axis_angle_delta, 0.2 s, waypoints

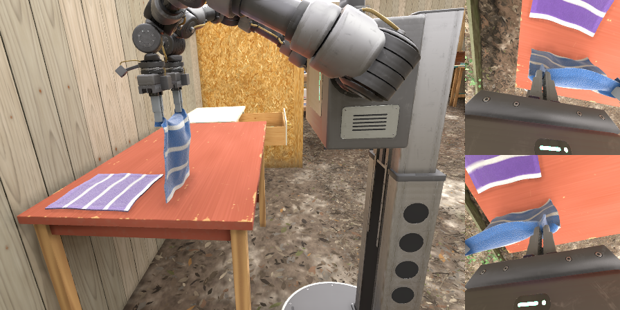R 567 -145 1063, -1 -1 -100, -2 -100 1, 6. L 572 32 1066, 0 1 -100, -2 -100 -1, 4. Base. Camera 264 809 1207, 12 -94 -32, -99 -11 -6

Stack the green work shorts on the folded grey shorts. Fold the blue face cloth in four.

right gripper: 0.7
left position: 0.0 0.0 0.0; gripper: 0.1
base: 0.0 0.0 0.0
